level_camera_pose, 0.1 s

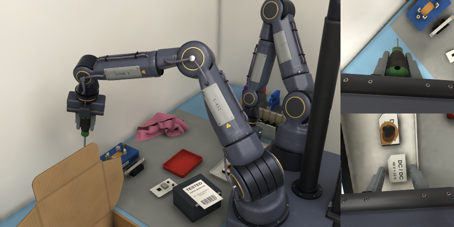R 226 910 1194, -22 94 -25, -77 0 64, 50. L -305 664 1048, -22 96 19, 97 22 6, 32. Base. Camera 939, -2 52 86, 100 5 0
R557728548478594475423500564050 L424666512478596519597522506032 B500500500

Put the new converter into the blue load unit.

R556729548478594475423500564050 L424666512478596519597522506000
